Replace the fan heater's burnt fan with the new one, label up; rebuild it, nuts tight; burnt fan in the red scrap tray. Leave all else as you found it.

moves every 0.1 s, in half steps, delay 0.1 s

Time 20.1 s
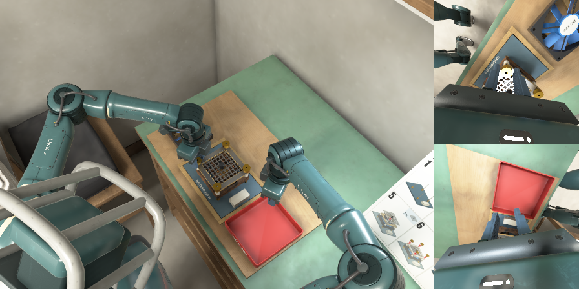C557 R536726353500600500452499412033e560651286 L482740391500600500548500588029e408674395

L500500500500534500500
L500500500500566500500
L500500500500594500500
L500500500500612500500e500500500
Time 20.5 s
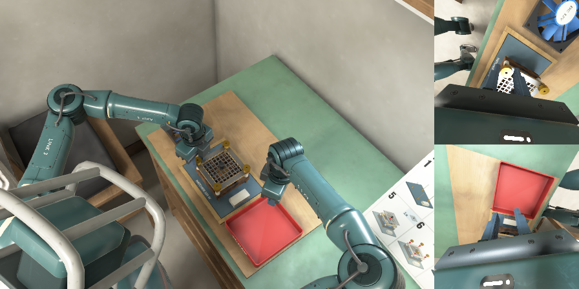C557 R536726353500600500452500412033e560651286 L482740391500600500574500567029e408676395

L500502500502620501500
L503500499503622499500
L501500498500622500500
L498500499500622500500
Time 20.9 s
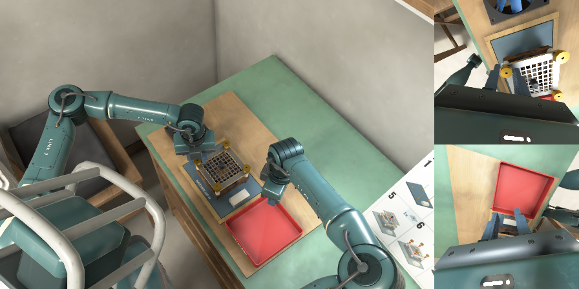C557 R536726353500600500452500412033e560651286 L482740391500600500599500485029e408677395

L499500502500622500500
L500500500501622498500
L500500500501620498500
L500500500500620500500
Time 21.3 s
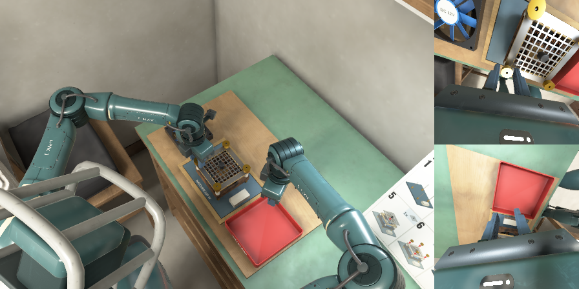C557 R536726353500600500452499412033e560651286 L482740391500600500550500413029e408679395

L500500500502622501500e500500500
L500500500502622501500
L500500500500620500500
L500502500500620500500
